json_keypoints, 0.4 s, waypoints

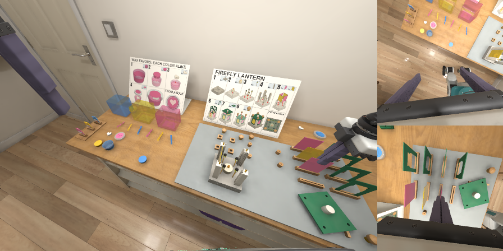R 370 -522 105, 0 0 -100, -92 39 0, 1. L 331 290 403, 0 0 -100, 18 -98 0, 128. Base. Camera 151 -3 542, 70 -3 -72, -4 -100 0
{"right": {"points": [370.2, -521.8, 225.3, 379.9, -525.7, 105.2, 360.5, -517.6, 105.3]}, "left": {"points": [331.1, 290.0, 523.2, 344.2, 217.5, 403.0, 317.2, 363.0, 403.4]}, "base": [0.0, 0.0, 0.000]}

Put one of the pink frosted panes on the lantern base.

{"right": {"points": [370.9, -514.5, 255.0, 380.1, -518.2, 135.0, 361.7, -510.5, 135.0]}}
